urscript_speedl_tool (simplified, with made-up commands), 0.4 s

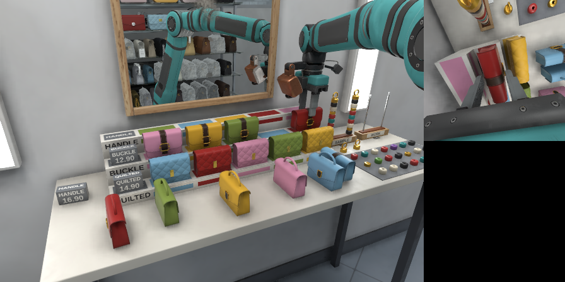R 311 291 916, 0 100 0, 35 0 -94, 42. Base. Camera 436, -1 40 92, 100 1 0

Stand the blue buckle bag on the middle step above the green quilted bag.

speedl(in_tool([-0.005, 0.058, -0.096, 0.01, -0.01, 0.94]), a=5)
rq_move(157)
set_base([0.000, 0.000, 0.000])
